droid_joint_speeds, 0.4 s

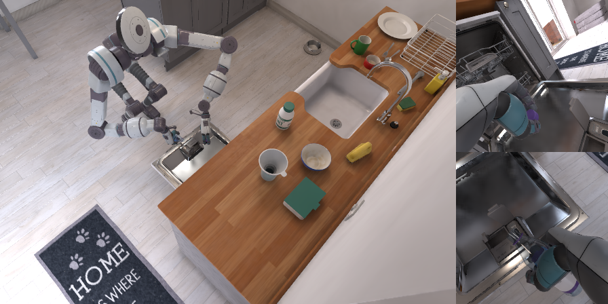R joints 44 26 -36 123 25 -88 114, 521 1 107, -12 75 -66, 38 -57 -72, 11, tips 21 42 151, 30 80 153, 6 67 152. L joints 129 48 -126 116 -13 -35 101, 737 87 194, 26 -18 -95, -77 55 -31, 21, tips 23 -35 154, 31 -77 154, 5 -76 154. Torso joints 81. Base. Camera 1587 -725 2147, -30 38 -87, 72 69 5

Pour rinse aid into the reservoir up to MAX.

[-0.13, 0.07, -0.02, 0.08, -0.26, 0.38, 0.00, 1.00, 0.000, 0.000, 0.000, 0.000, 0.000, 0.000, 0.000, 0.000, 0.000, 0.00, 0.00, 0.00, 0.00, 0.00, 0.00, 0.00, 0.96, 0.001, 0.005, 0.002, 0.000, -0.004, 0.003, 0.001, 0.003, 0.000, 0.001, 0.000, 0.000, 0.000]
